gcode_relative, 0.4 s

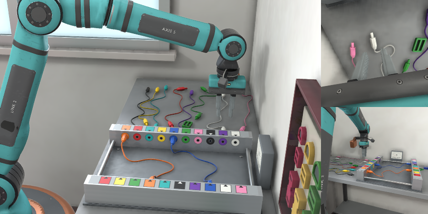R 783 143 66, -1 0 -100, -100 -3 1, 27. Camera 710 -1122 651, -10 91 -41, 99 11 0

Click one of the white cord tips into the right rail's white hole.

G91 G1 X0.3 Y-5.5 Z-21.5 A0.0 B-0.3 C-1.3 S27.3
